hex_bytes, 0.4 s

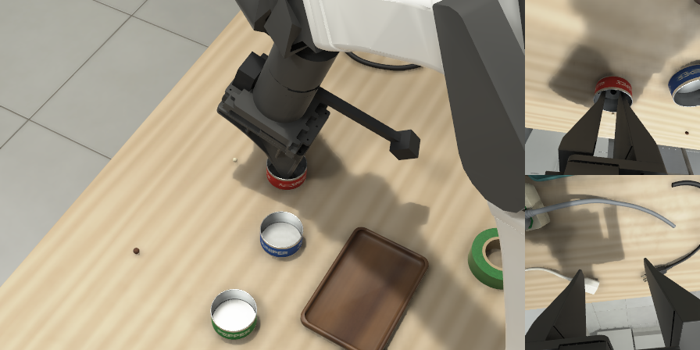R 238 569 860, -4 100 -1, -43 -2 -90, 75. L 35 671 515, -25 96 14, -48 0 -88, 17. Camera 691, 0 80 60, 100 -1 0

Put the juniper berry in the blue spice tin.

8008008008008008000008057F98408097FB7FEC5B
